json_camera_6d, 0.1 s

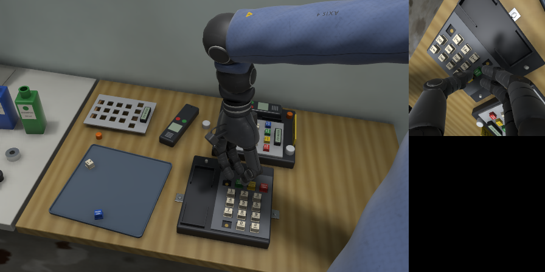R 83 90 947, 8 81 58, -56 -45 69, 16, tips 0 -20 177, 15 19 178, -15 18 178. Base. Camera 806, 6 -70 -71
{"arm": {"position": [0.083, 0.090, 0.947], "rotation": [-0.823, 0.381, -0.421, -0.563, -0.448, 0.695], "gripper": 0.016, "thumb": [0.000, -0.020, 0.177], "index": [0.015, 0.019, 0.178], "middle": [-0.015, 0.018, 0.178]}, "base": [0.000, 0.000, 0.000]}

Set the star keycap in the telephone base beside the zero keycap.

{"arm": {"position": [0.069, 0.084, 0.945], "rotation": [-0.808, 0.395, -0.437, -0.584, -0.441, 0.681], "gripper": 0.017, "thumb": [0.000, -0.021, 0.177], "index": [0.015, 0.019, 0.178], "middle": [-0.015, 0.019, 0.178]}, "base": [0.000, 0.000, 0.000]}
